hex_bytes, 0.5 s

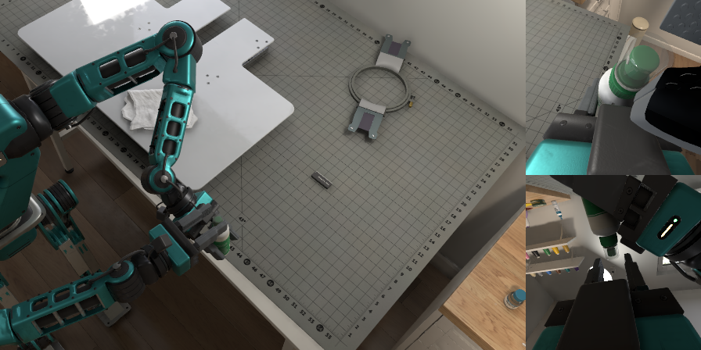R -35 972 510, 75 3 66, -66 -1 75, 40. L -10 1096 512, 69 59 -42, -52 0 -85, 46. Camera 1214, 6 84 54, 100 -7 0

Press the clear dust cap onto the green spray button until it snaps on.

5D781649D80C7DF7F894573231391CB3181658C9C9
